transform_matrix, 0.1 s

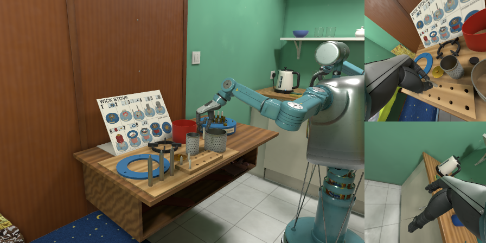R 424 -521 249, 0 0 -100, 88 -48 0, 96, tips 15 -12 123, 21 106 124, 4 106 125. L 390 645 168, 0 1 -100, -63 -77 -1, 0, tips 15 -36 125, 16 -58 126, 6 -43 71. Base. Camera -422 1443 538, 74 -61 -29, -63 -78 2
right matrix: 0.478 0.878 0.004 0.424 0.878 -0.478 0.000 -0.521 0.001 0.003 -1.000 0.249; gripper: 0.096; thumb: 0.015 -0.012 0.123; index: 0.021 0.106 0.124; middle: 0.004 0.106 0.125
left matrix: 0.773 -0.635 0.005 0.390 -0.635 -0.773 0.012 0.645 -0.004 -0.012 -1.000 0.168; gripper: 0.000; thumb: 0.015 -0.036 0.125; index: 0.016 -0.058 0.126; middle: 0.006 -0.043 0.071
base: 0.000 0.000 0.000

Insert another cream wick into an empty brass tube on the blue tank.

right matrix: 0.478 0.878 0.004 0.424 0.878 -0.478 0.000 -0.521 0.002 0.003 -1.000 0.249
left matrix: 0.714 -0.700 0.000 0.416 -0.700 -0.714 0.005 0.600 -0.004 -0.004 -1.000 0.183; thumb: 0.015 -0.038 0.124; index: 0.016 -0.055 0.125
